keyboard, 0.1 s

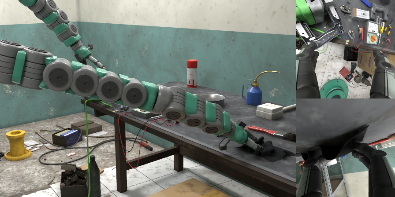R 388 510 1278, 75 54 38, -32 -21 93, 31, tips 0 -27 146, 12 22 147, -12 22 147. L -270 337 1837, 52 85 8, 66 -34 -67, 126, tips 0 76 145, 12 -74 147, -12 -74 147. Camera 530, 0 25 97, 100 1 0

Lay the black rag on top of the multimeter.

R> s1 i1 e1 x10 thumb 0 2 0 index 0 -1 0 middle 0 -1 0 L> x1
